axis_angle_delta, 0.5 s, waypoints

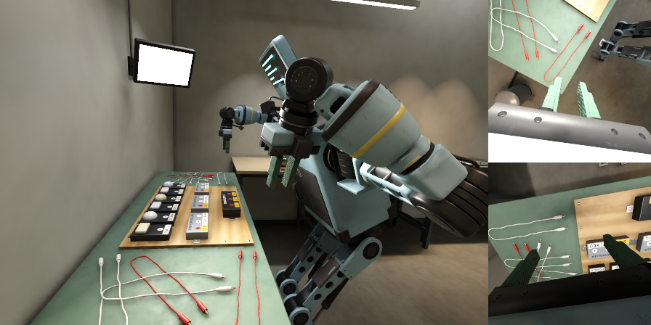R 356 -507 218, 0 0 -100, 0 100 0, 110. L 366 414 303, 7 -29 -95, -97 -23 -1, 27. Base. Camera 543 871 443, -21 -96 -21, -98 20 5

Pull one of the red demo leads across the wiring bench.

right position: -0.2 0.1 0.1; rotation: -0.92 -0.38 0.04 0.1
left position: -0.2 0.1 0.1; rotation: -0.22 -0.97 0.10 0.2
base: 3.3 -2.3 -3.6
